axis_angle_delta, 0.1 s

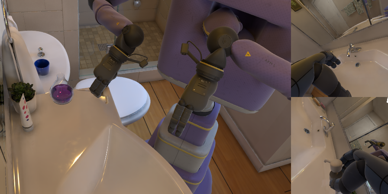R 396 -307 182, 12 -29 -95, 99 -4 14, 24, tips 19 18 105, 26 58 106, 7 58 106. L 477 -22 321, 0 0 -100, -100 0 0, 83, tips 17 11 104, 26 -92 107, 7 -92 107. Camera 969 12 858, -67 -19 -72, -42 89 15

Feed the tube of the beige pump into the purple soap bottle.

right position: 1.1 -1.3 4.6; rotation: 0.85 -0.14 -0.51 16.6; gripper: 0.9; thumb: -0.2 1.9 -0.5; index: 0.0 -1.3 -0.5; middle: 0.0 -0.7 -0.2
left position: 0.0 0.0 0.0; rotation: -0.62 -0.78 0.04 0.1
